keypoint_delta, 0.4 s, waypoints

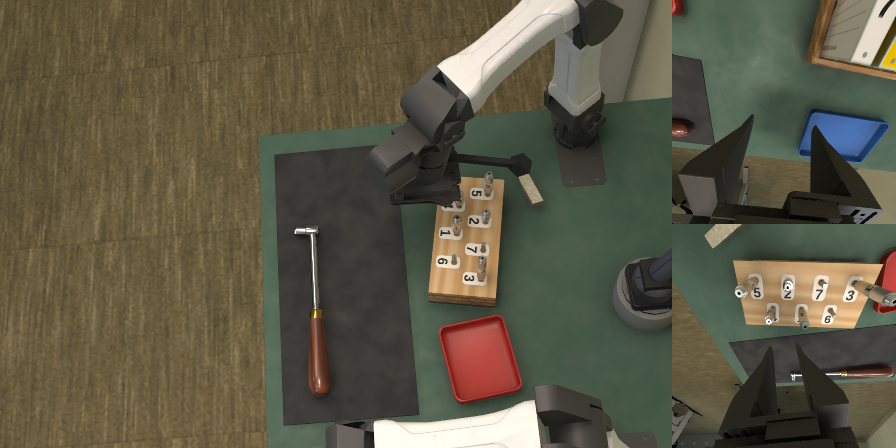R 35 1424 750, -14 99 6, 9 7 -99, 30. L -50 1449 302, -1 100 -1, 3 -1 -100, 75. Camera 1553, -8 89 44, 100 9 0

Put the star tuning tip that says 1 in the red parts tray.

R516519486494502487495496486
